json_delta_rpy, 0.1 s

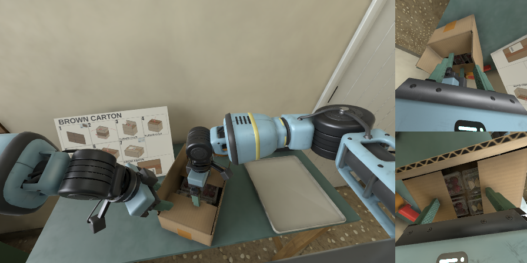R 414 -76 111, -1 -6 -100, -88 47 -2, 110. L 347 50 207, 23 -44 -87, 88 48 -1, 60. Base. Head -9 40. Camera 112 -13 621, 76 -11 -64, -15 -99 0

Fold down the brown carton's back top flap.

{"left": {"position": {"x": 8.0, "y": 5.7, "z": 2.0}, "rotation": {"roll": -0.3, "pitch": -0.6, "yaw": -4.8}}}
